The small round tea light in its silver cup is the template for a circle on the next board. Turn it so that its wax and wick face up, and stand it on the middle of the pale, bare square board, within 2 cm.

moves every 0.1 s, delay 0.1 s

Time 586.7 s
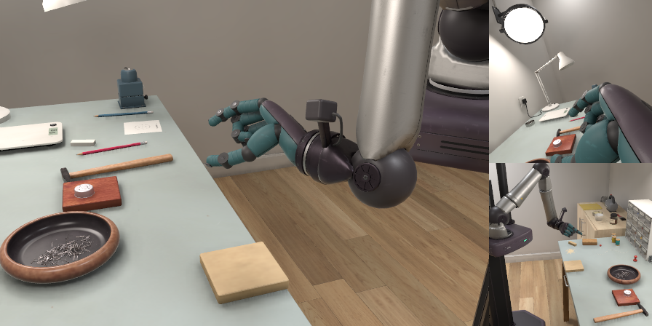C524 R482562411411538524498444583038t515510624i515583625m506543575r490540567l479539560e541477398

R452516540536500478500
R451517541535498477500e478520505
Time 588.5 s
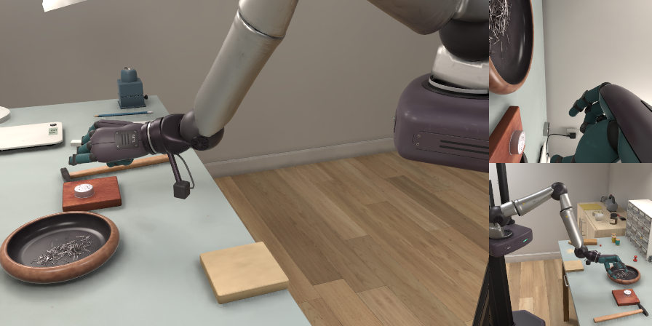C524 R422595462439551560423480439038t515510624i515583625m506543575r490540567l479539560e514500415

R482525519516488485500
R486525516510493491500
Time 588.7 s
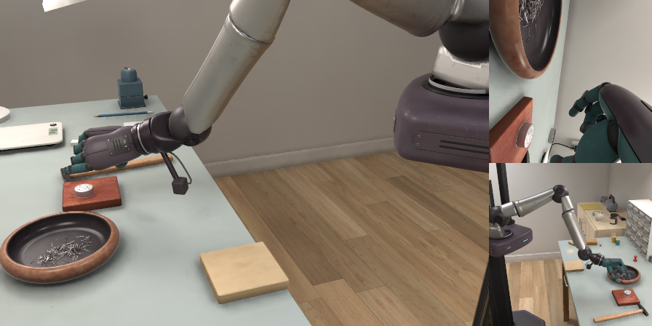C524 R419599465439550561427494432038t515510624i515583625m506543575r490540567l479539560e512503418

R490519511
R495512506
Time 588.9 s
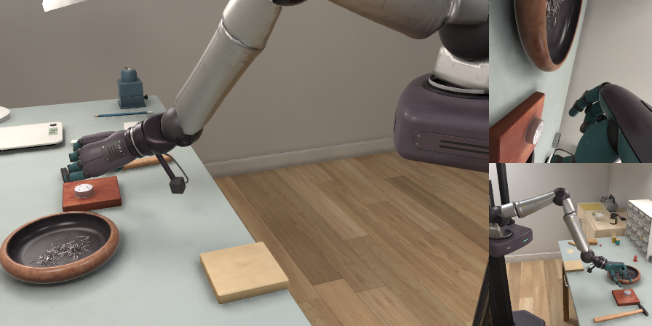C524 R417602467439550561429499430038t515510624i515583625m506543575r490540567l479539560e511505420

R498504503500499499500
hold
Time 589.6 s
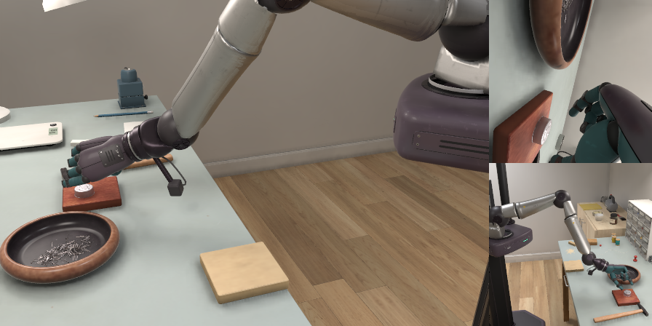C524 R416604468439550561429500429037t515510624i515583625m506543575r490540567l479539560e509507422

R498516506t500506500i500494500m500500499r500500499l500500499
R498518505t499497500i499504500m500500501r500500501l500500501
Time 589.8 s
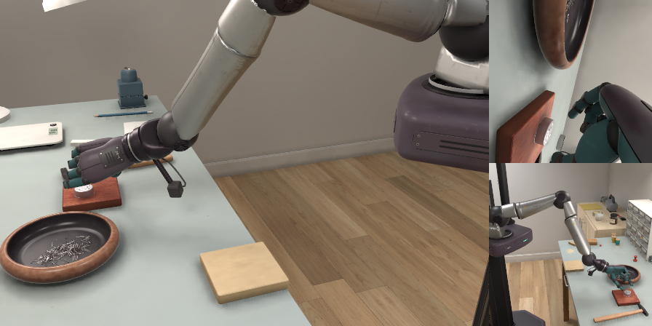C524 R415607469439550561429500429023t516520624i516573625m506543573r490540565l479539559e508510423

R500516503t499493500
R500513502
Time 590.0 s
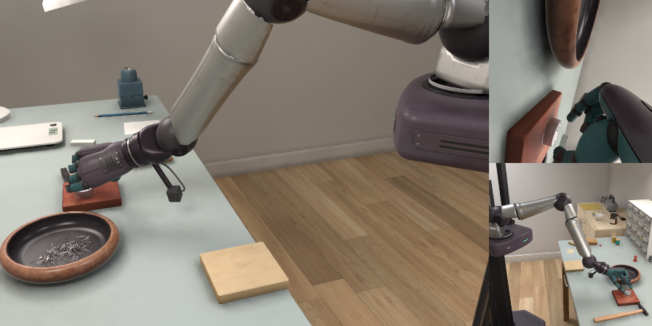C524 R415610469439550561429500429028t515517624i515577625m506543574r490540566l479539559e508513423

R501508501
R501504501
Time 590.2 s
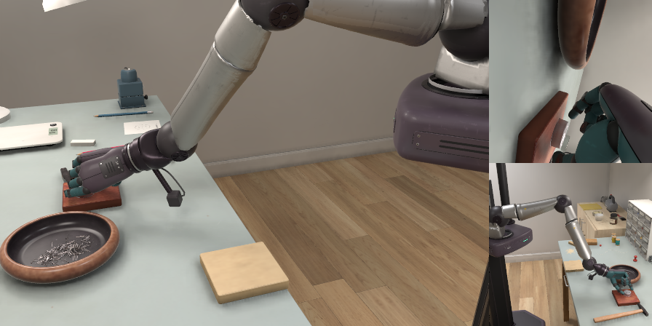C524 R415611469439550561429500429032t515515624i515579625m506543574r490540566l478539560e507514423

hold
hold
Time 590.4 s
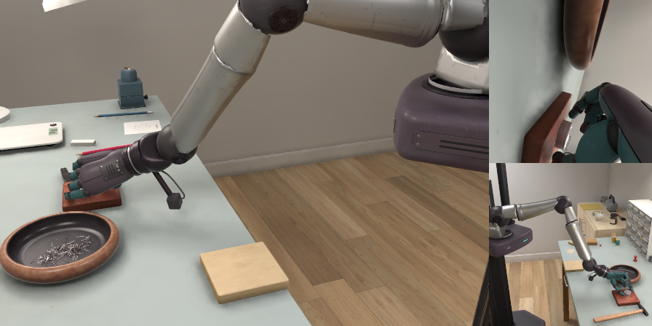C524 R415612470439550561429500429032t515514624i515580625m506543574r490540566l478539560e507515424

hold
hold
hold
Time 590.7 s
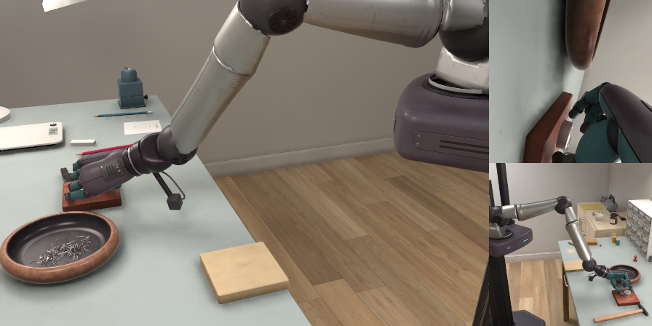C524 R415613470439550561429500429032t515514624i515580625m506543574r490540566l478539560e507515424

hold
R502498501
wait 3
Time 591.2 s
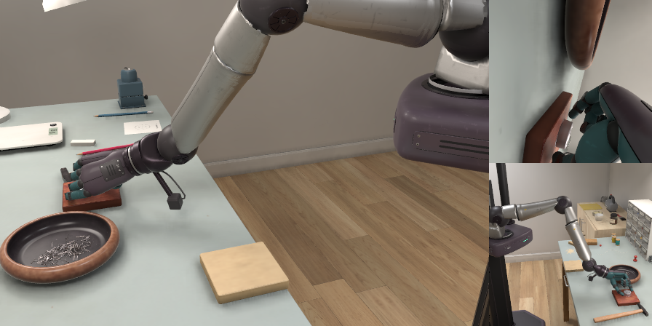C524 R415612470439550561429500429032t515514624i515580625m506543574r490540566l478539560e507515424

Rt500506500i500494500
R501499501t500503500i500498500
Rt501506500i501494500m500500498r500500498l501500498
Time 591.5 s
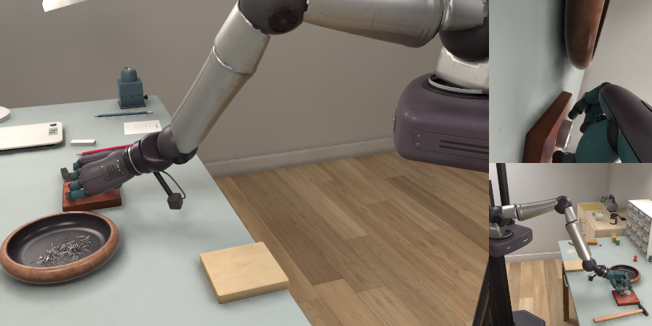C524 R415612470439550561429500429027t515518624i515576625m506543574r490540566l478539560e507515424

Rt500504500i500495500m500501500r499500500l501500500
Rm500500501
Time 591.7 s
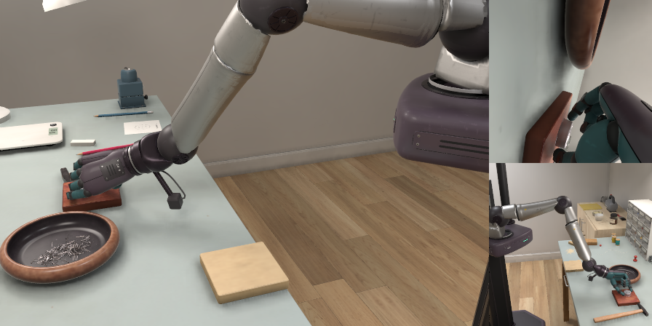C524 R415612470439550561429500429023t515520624i515573625m506544573r490540565l479539559e507515424

R502497501t500503500i500495500m500500501r500500501l500500501
R504487499500500501500t500504500i500499500
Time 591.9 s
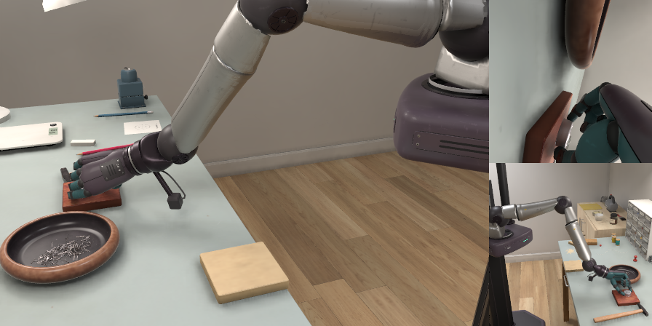C524 R415612470439550561429500429022t515521624i515572625m506543574r490540566l479539560e507515424

R507476496498501502500t500503500i500497500r500500499l500500499e506483491
R513466490493505506500t500504499i500494499m500500497r500500497l500500497e511474484
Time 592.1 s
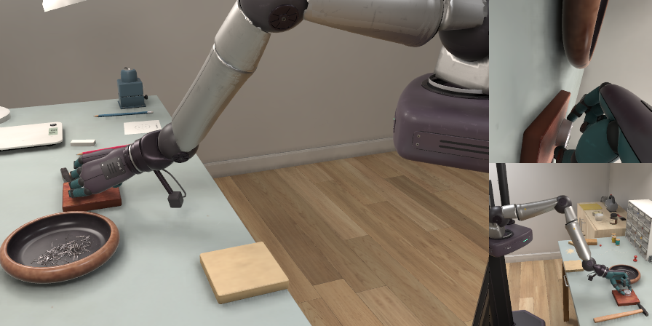C524 R415610470439550561429499429021t515522624i515573626m506543574r490540566l479539560e508512423

R520462484486510511500i501494499e513471482
R525465479480514516500t500506499i501493499m500500497r500500497l501500497
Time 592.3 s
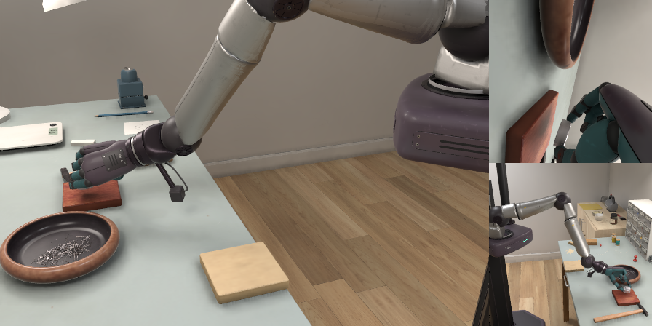C524 R418604467439551560427492432021t515521624i515571625m506543572r490540564l479539557e510508420

R529470477475518520500m500500497r500500497
R531476476473519522500m500500497r500500497l500501498
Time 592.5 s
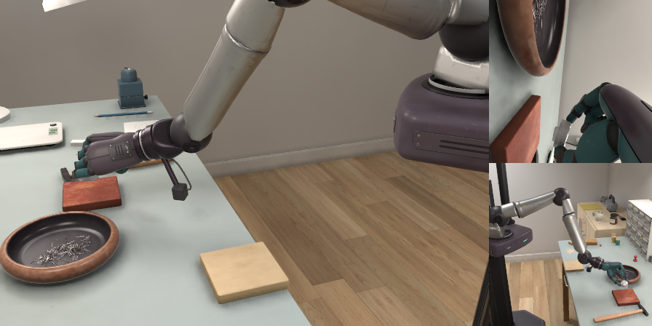C524 R421600464439552559424481438020t515522624i515571625m506543571r490540562l479539556e511505419

R533480475471520523500m500500497r500501498l500501498
R535483474470521523500
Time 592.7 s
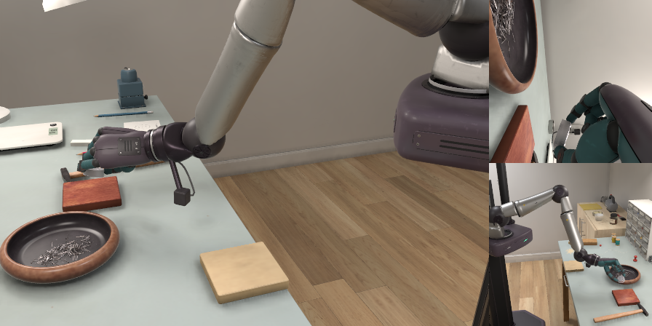C524 R427595459438554557421458455020t515522624i515571626m506544568r490540560l479540555e514501415

R537485472470521523500
R540487470469520522500t501506499m500501499r500501499
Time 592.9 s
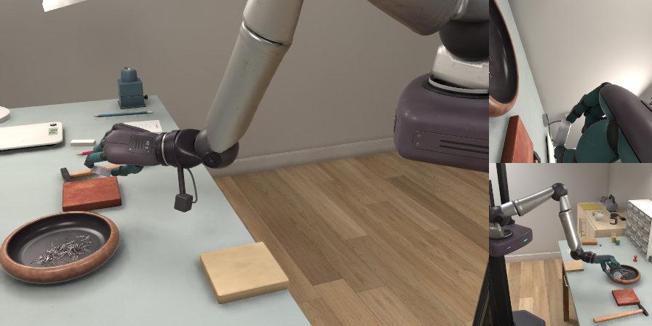C524 R432593455438556554424442472020t515522624i515571626m506543567r490541560l479540554e516499413

R542488467468519522500
R545490466467517521500
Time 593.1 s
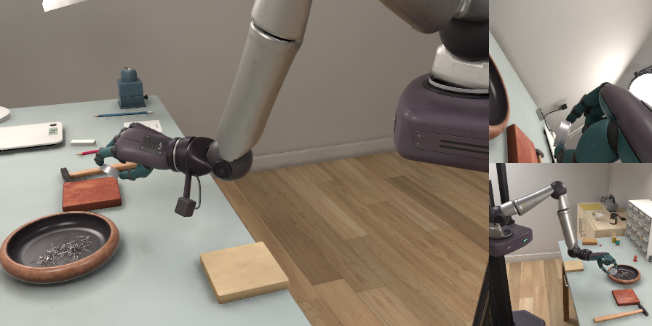C524 R439591449436558551429430491021t515522624i515571626m506544566r490541559l479540554e517497411

R546491464466516521500
R548494463465514520500e510492490
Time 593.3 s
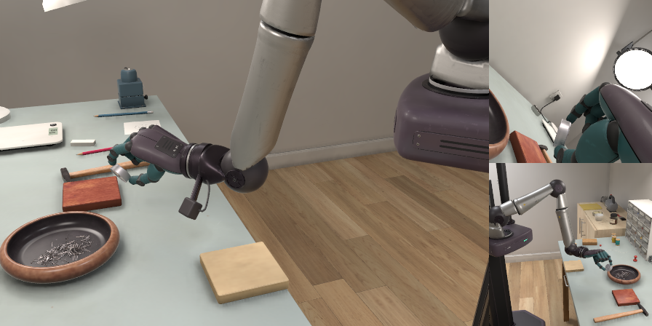C524 R446590443434559546438422511021t515522624i515571626m506544566r490542559l479540554e519495410

R549496463463513519500e510491491
R550498462462511516500
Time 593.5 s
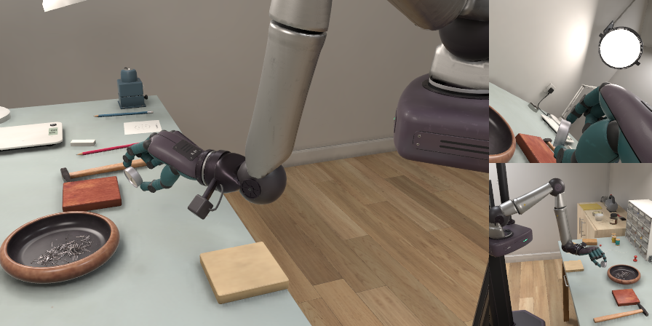C524 R453589437430561539448420531021t515522624i515571626m506544566r490542559l479540554e520494408

R550500462460509514500
R549502463459506512500
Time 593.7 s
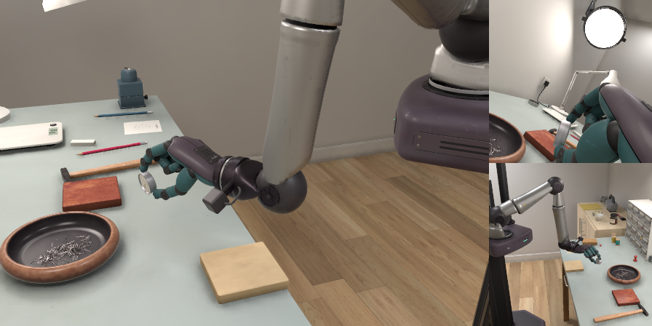C524 R459589432428562532455423546021t515522624i515571626m506544566r490542559l479540554e521493408

R548504464458504509500
R545507467457502505500
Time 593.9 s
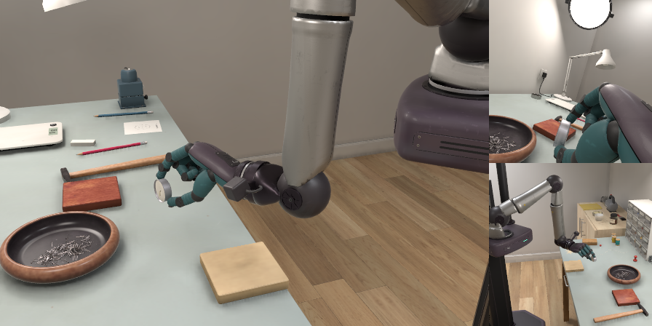C524 R468590424424563517462436567021t515522624i515571626m506544566r490542559l479540554e523490408

R543510469457500501500
R540514472458499497500
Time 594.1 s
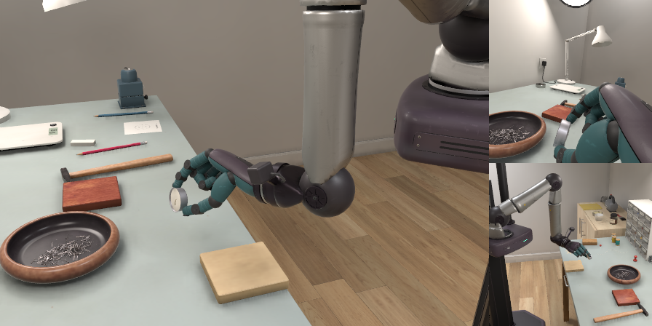C524 R475591419423564502463453580021t515522624i515571626m506544566r490542559l479540554e523487410

R537518474460498494500
R534525477466497492500
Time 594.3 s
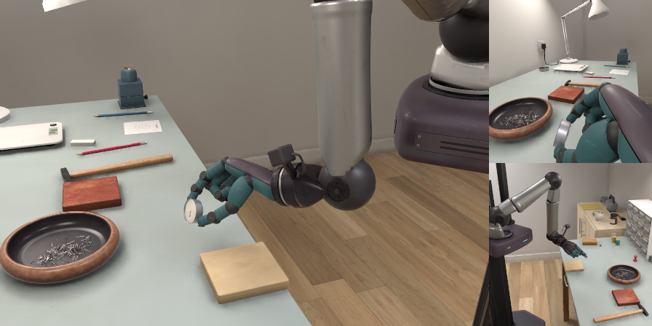C524 R481594414425564487462473588021t515522624i515571626m506544566r490542559l479540554e523485412

R530530480472497492500
R524532486482498493500
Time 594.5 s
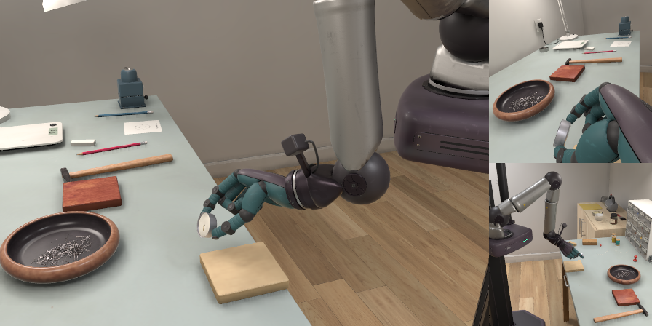C524 R486599410428564474459490591021t515522624i515571626m506544566r490542559l479540554e522486414

R516530492490499496500
R510521497
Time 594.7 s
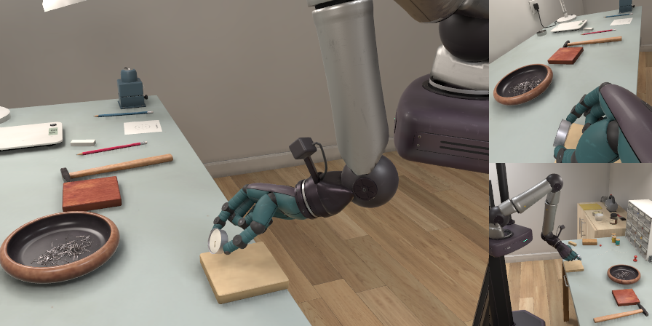C524 R489604408430564469458498591021t515522624i515571626m506544566r490542559l479540554e520490413

hold
hold
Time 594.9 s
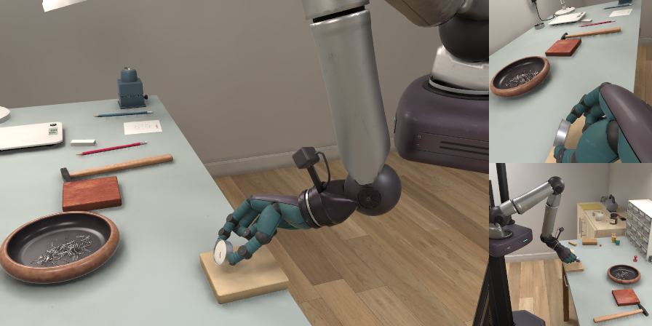C524 R490606407430564468458500591021t515522624i515571626m506544566r490542559l479540554e519493413

hold
hold
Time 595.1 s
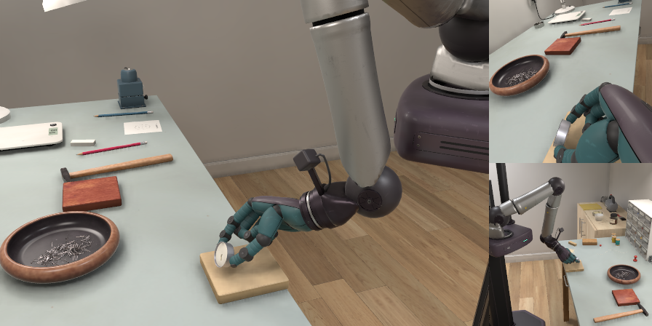C524 R490607407430564468458500591021t515522624i515571626m506544566r490542559l479540554e519493413

R500503500
R500505500t500504499i500496499
R502506500t500504500m500499501r500500501l500500501
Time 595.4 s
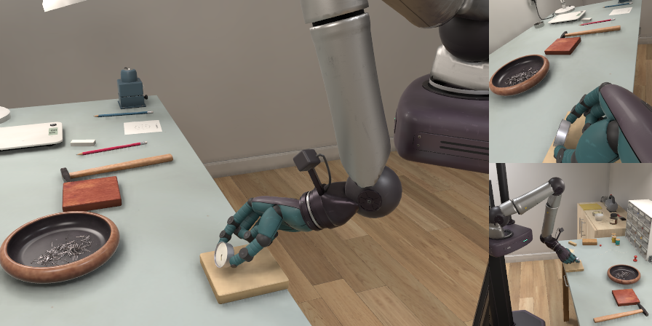C524 R490607407430564468458500591021t515522624i515571626m506544566r490542559l479540554e518494412

R504505501t500503500i500497499m500499502
R506504502r500500502
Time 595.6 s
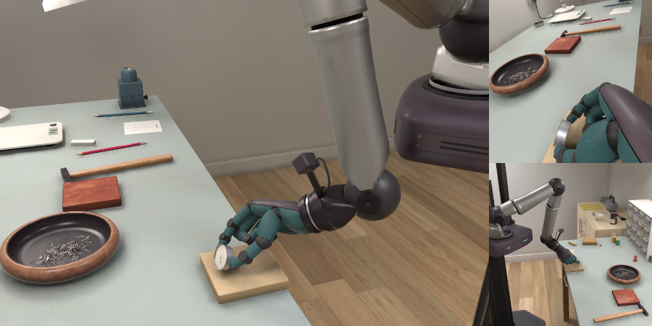C524 R490608407430564468458500591021t515521624i515571625m506544567r490541560l478540554e518495412

R507502503m500500502l501500501
R508502504
